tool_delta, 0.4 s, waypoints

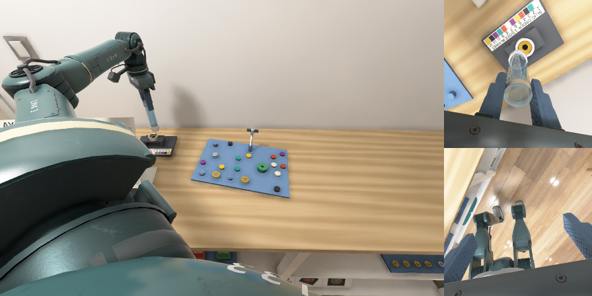R 377 159 19, 0 100 0, 69 0 -72, 110. L -281 346 628, 0 100 0, -65 0 76, 29. Base. Head 46 42. Camera 555, 0 67 74, 100 0 0

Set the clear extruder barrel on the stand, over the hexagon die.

R500500500 L514512515500500470471 B500500500 E500500
